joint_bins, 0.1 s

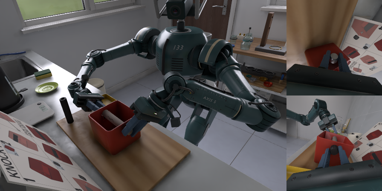R joints 80 29 -88 75 -5 44 -124, 549 43 95, 0 100 -2, 88 1 48, 27. L joints 67 55 -49 110 70 -73 -49, 550 212 93, 62 -34 -71, 75 0 66, 26. Torso joints 249. Base. Camera 806 594 512, -55 -65 -53, -73 68 -7

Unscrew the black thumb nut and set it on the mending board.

123 128 137 129 115 128 92 49 140 113 124 99 146 100 127 33 128 128 128 128
